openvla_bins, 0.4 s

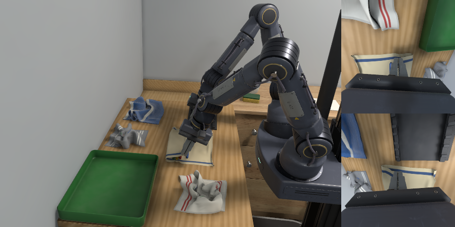R 94 35 1372, -38 80 47, 92 40 7, 2. L 54 145 1163, -37 80 46, -92 -39 -6, 2. Base. Camera 706, 2 -89 -46

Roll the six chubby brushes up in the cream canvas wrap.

134 135 131 129 125 134 0 136 134 130 130 125 134 1 128 128 128
